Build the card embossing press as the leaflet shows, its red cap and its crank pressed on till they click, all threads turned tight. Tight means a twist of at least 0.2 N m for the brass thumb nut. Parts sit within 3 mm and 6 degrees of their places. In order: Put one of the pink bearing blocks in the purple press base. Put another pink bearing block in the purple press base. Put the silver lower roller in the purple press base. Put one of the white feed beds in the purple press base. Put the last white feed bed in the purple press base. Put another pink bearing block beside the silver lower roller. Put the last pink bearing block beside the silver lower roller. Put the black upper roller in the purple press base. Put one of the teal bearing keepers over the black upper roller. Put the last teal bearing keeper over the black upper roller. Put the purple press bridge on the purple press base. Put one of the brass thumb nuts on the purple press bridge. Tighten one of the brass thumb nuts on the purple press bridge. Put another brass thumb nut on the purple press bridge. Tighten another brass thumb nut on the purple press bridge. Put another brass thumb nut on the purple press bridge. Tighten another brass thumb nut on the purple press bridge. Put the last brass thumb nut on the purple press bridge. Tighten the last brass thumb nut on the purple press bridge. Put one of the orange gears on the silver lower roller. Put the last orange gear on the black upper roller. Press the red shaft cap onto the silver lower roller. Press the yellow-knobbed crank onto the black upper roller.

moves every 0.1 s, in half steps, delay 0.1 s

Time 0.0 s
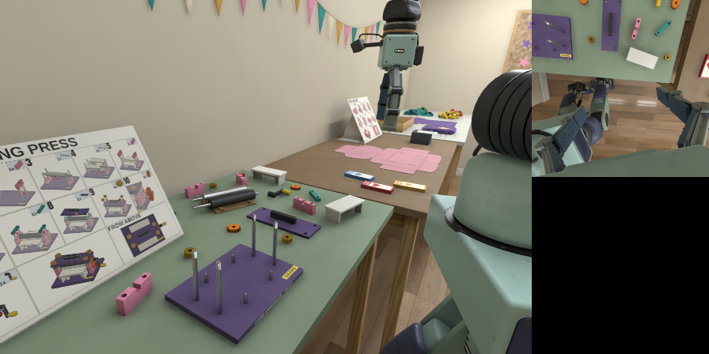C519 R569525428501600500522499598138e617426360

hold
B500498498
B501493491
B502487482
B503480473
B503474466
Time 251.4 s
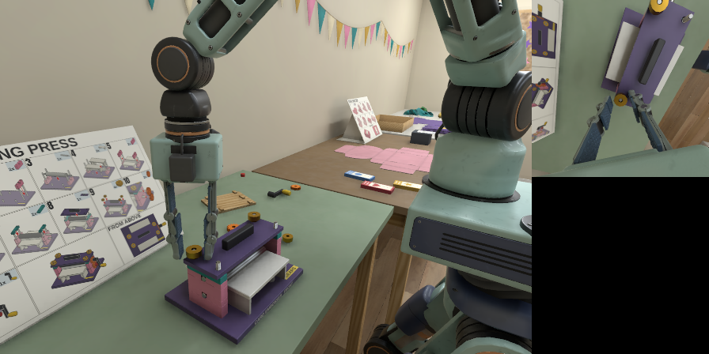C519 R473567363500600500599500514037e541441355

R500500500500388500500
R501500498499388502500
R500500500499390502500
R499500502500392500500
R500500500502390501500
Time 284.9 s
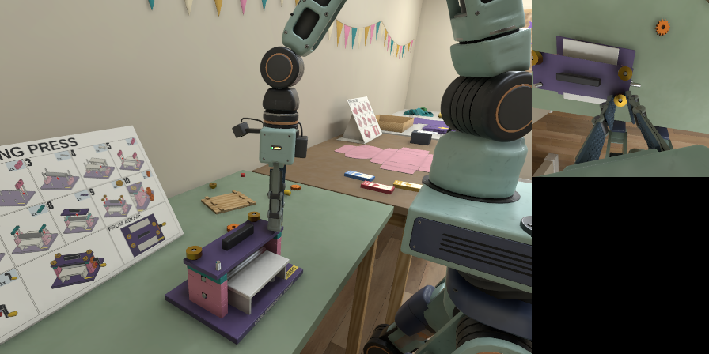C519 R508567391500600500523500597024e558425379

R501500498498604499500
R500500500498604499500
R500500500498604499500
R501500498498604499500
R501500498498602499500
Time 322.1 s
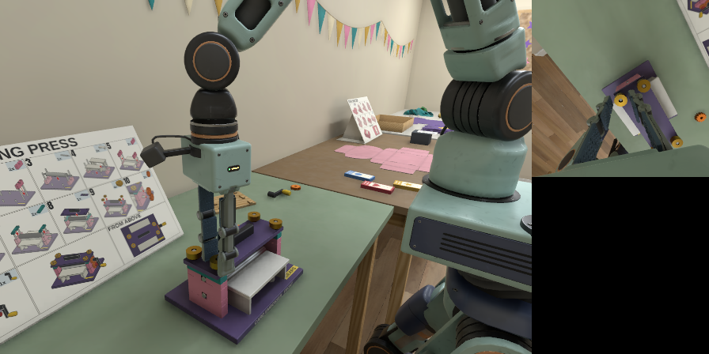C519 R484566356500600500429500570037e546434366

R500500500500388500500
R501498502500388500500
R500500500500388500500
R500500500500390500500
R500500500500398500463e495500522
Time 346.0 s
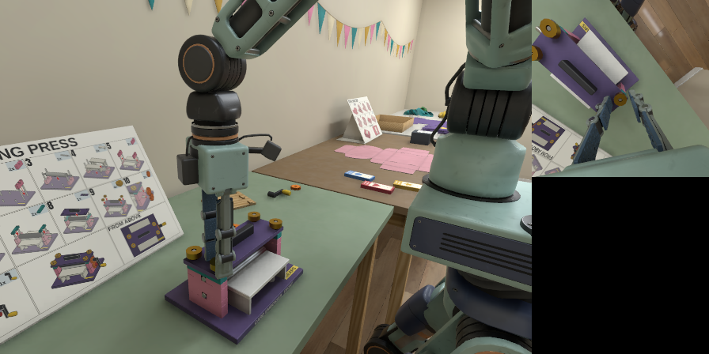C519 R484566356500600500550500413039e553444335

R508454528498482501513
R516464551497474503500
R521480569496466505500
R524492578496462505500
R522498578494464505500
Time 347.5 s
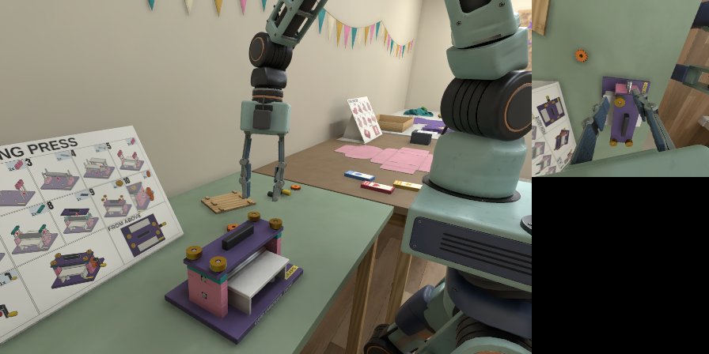C519 R501559408497598482599500485052e550429377

R524508578494462500500
R524510580494462500500
R522510578494462498500
R522512578494462498500
R524512580494462498500
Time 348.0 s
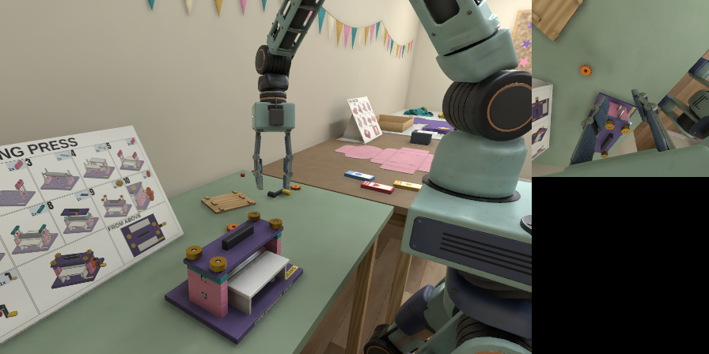C519 R507561430505597476598500521052e541435391

R522514580494462498500e468538551
R520514577494462498500e468540549
R522516578495462496500
R522516580495462496500
R520518579495462496500
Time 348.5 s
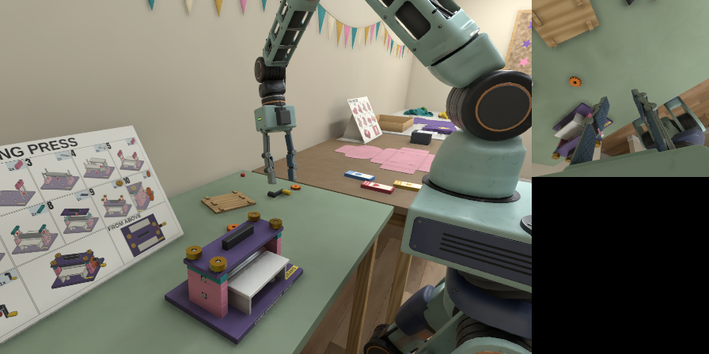C519 R514565451517595473584500554052e533445406

R518518579497464495500
R518518579497464495500
R520516579497462495500
R520516579497462495500
R519514581498462493500
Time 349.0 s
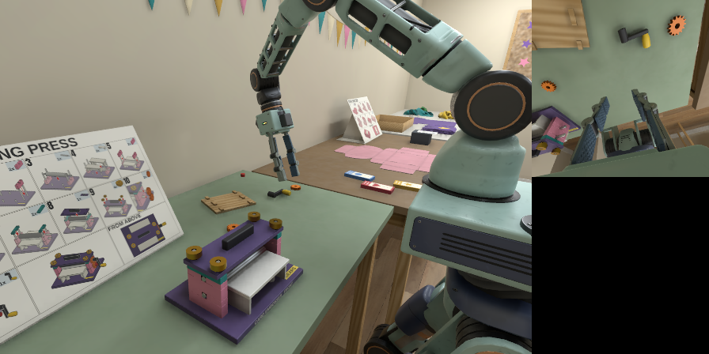C519 R519569472530592477561500580052e529457420

R520514579498462493500
R520514579500462494500e494544534
R519516581500462494500e494546532
R517518581500462494500e496546532
R518520577500464494500
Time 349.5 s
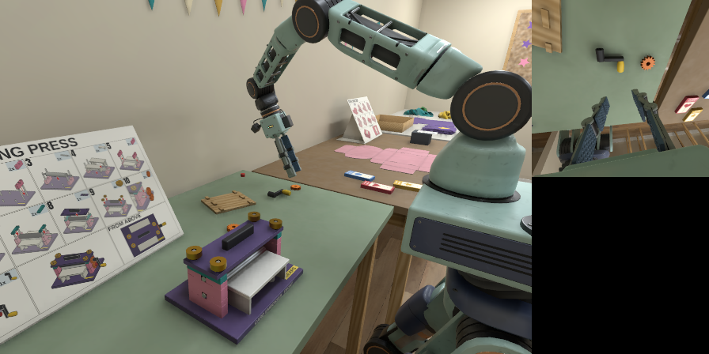C519 R524573494543589487528500596052e527470431

R516522570502466494500
R514524563502470494500
R509522545501476496500
R506516527501484498500
R503506511
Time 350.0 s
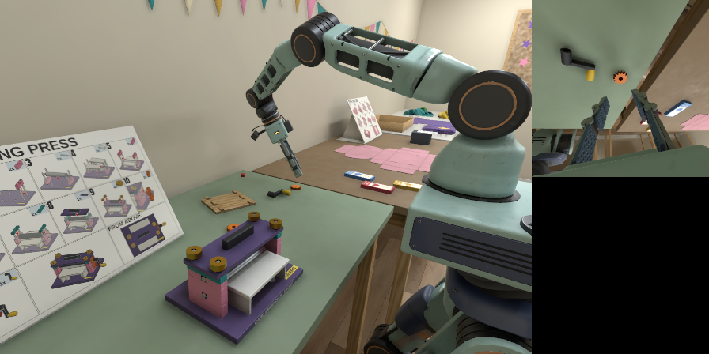C519 R529579511550587499500501600052e528481439

hold
R500500500
hold
R500502500
R500512500
R499528502
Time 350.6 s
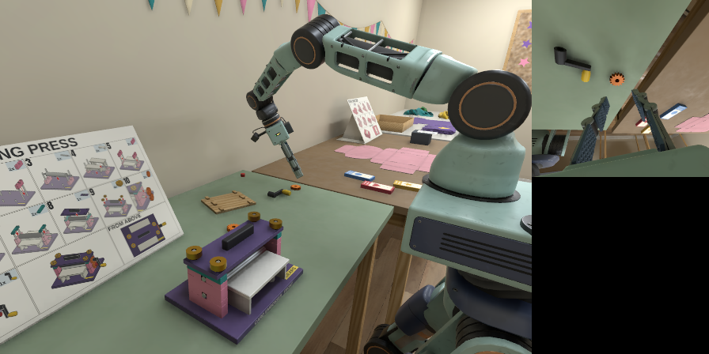C519 R529580513550587501497500600052e528482439

R499542502
R500550500
R498544499
R498530499502500501460
R500514500502500501460
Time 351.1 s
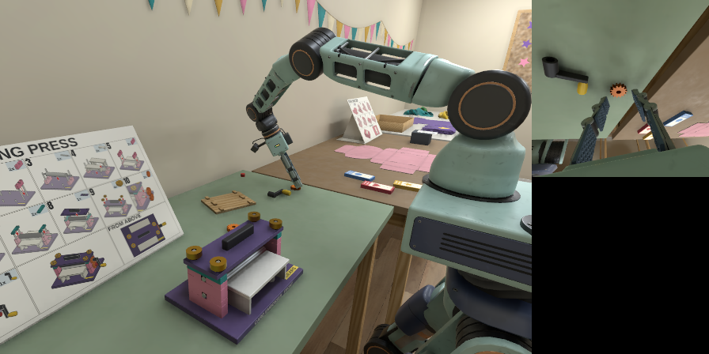C519 R529590513550587501497501600052e527489441

R501506498500500500460
R500502500500500500460
R499500502500500500468
hold
R500500500
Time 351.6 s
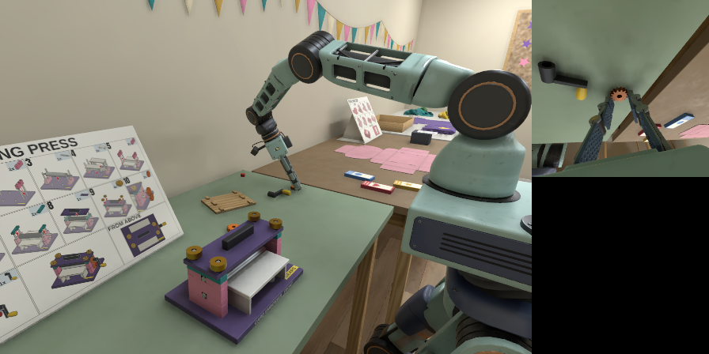C519 R529592513550587502497500600031e527490441

hold
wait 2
R500488500
R499472498499498502500
R498460487500494508500
R496456472499490516500
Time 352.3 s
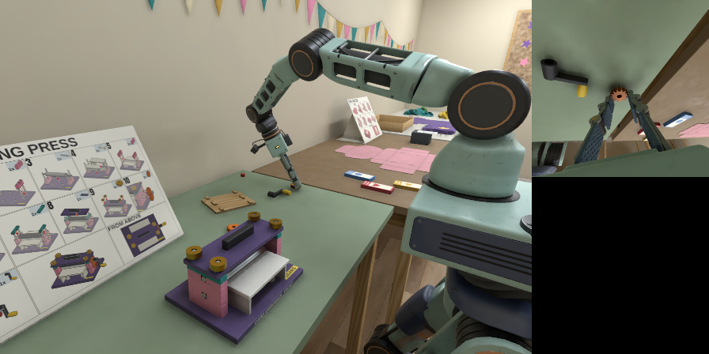C519 R529589513549587502496500600031e527483439

R492462451497486524500
R488472438496482528500e525394453
R488480431495480530500e536400457
R488482429493480531500e549408469
R491486428491480531500
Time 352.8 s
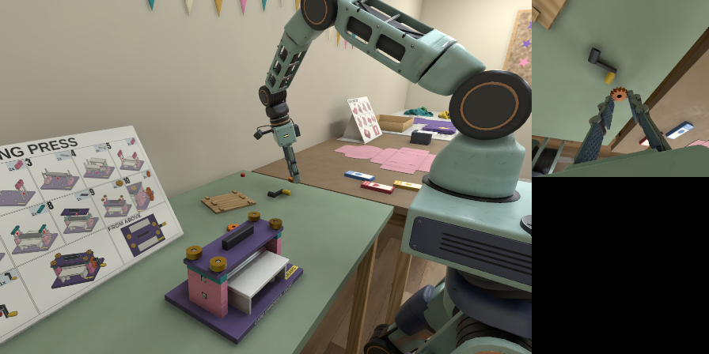C519 R526581500528596506482499598031e533461430

R491488428490480533500
R491492428488480532500
R489494428487480529500
R489496426487480529500
R489496426484480531500
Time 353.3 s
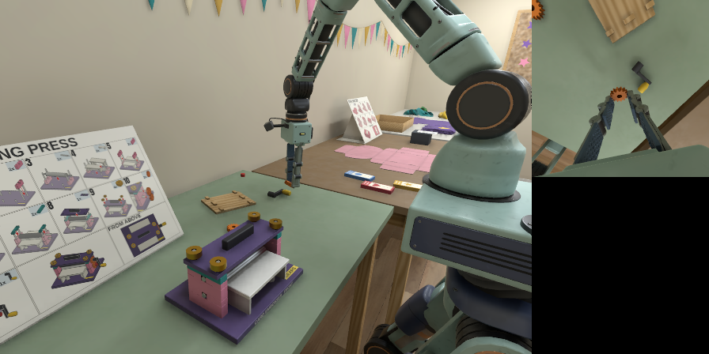C519 R523578480499600500464500593031e550442427

R491498426482480530500
R489500426482480530500
R489498426483480528500
R490498424481480528500
R491498426479480527500
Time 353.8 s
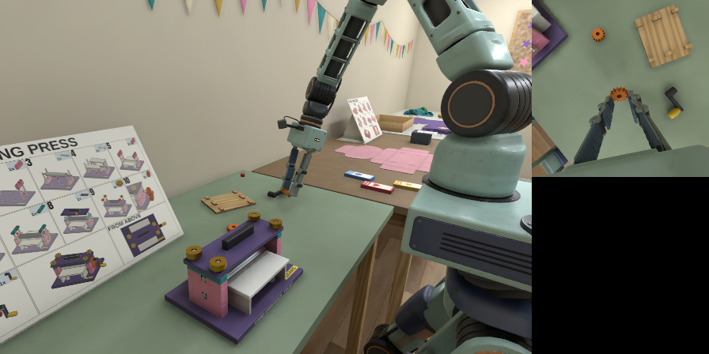C519 R520578460473595484447499585031e568437433

R490500424477480527500e545520539
R490500424477480527500e536526540
R489500421475480526500
R490502424476480524500
R491504426476480524500
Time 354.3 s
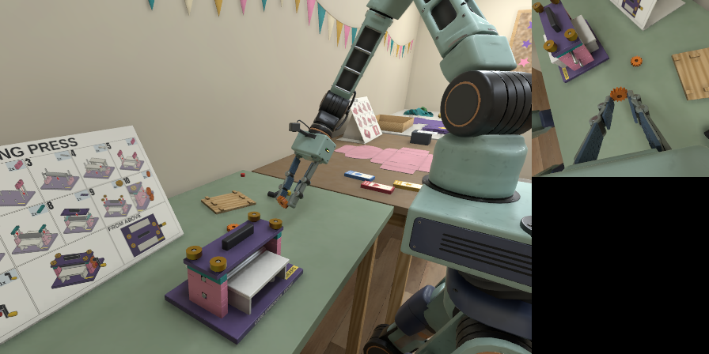C519 R517577437456579458431500572031e581444446

R492506424474478523500
R491508426475480522500
R489510432475480520500
R490512438476482516500
R491512455482488511500
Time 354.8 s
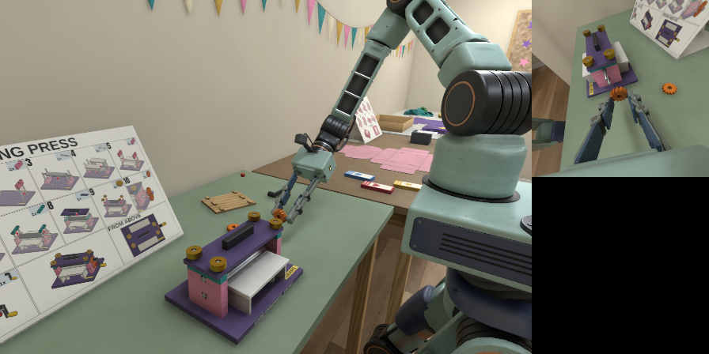C519 R514579419452559435420500560031e584457457

R493512475489492507500
R499506489
hold
R500500500
hold
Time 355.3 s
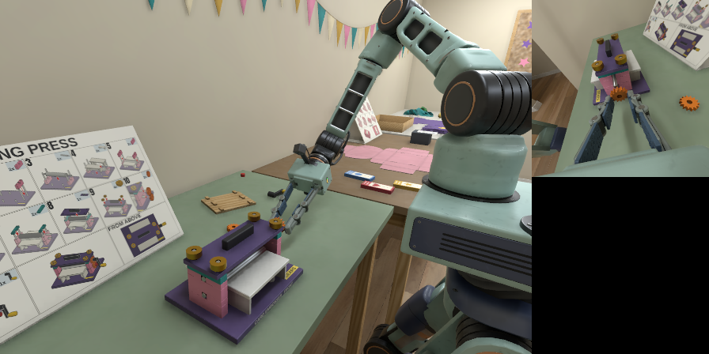C519 R513581413453550427416500554031e582466462

hold
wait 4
R499504498
R496510493
R495520488
R498526487
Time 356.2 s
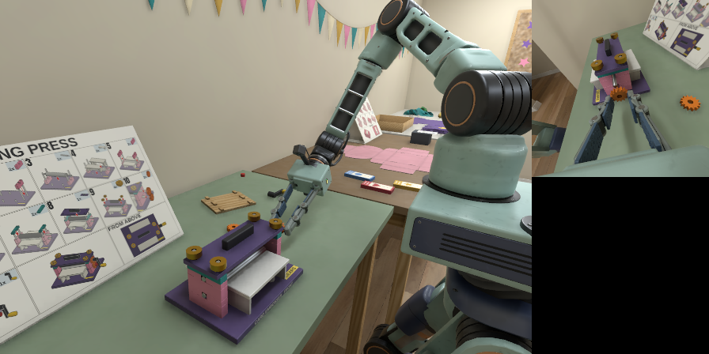C519 R512582412453550427416500554031e582467463

R498528485e507532517
R496524486e512532516
R494514486e511522512
R493506483e506514506
R490500484e507510504
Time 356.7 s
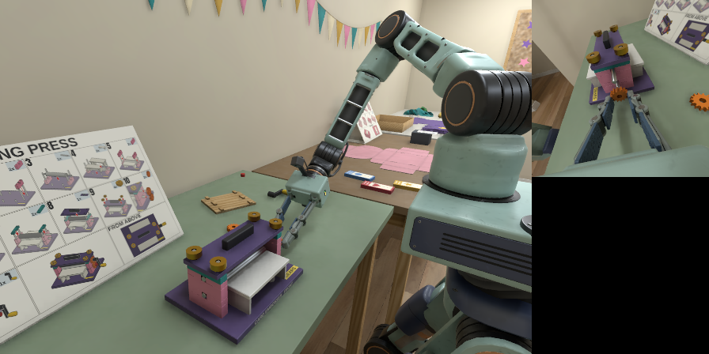C519 R511588408453550427416500554031e583475467

R491500487e507510504
R496500493e505506504
hold
hold
hold
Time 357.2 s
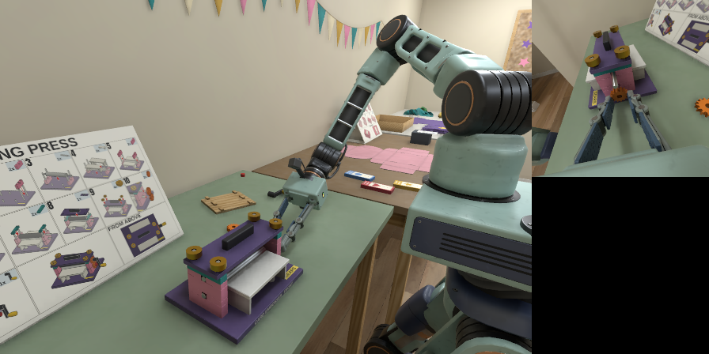C519 R510588405453550427416500554031e585477468

R493500488
R486500477
R484500476
R490500484
hold
R499500498
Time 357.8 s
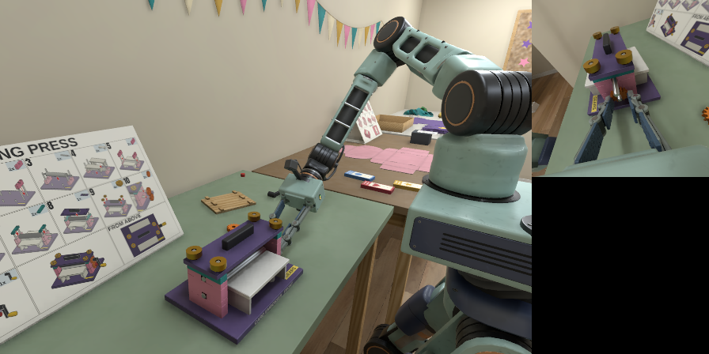C519 R507588401454550427416500554031e583478468

hold
hold
R498500499500500500515
hold
hold
hold
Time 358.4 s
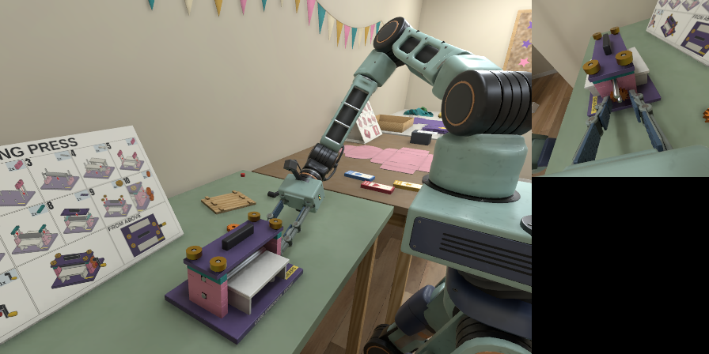C519 R507588401453550427416500554045e583478468

hold
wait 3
R509498511
R516494524502500499506
R516492536508498494500
R511490539516496490500
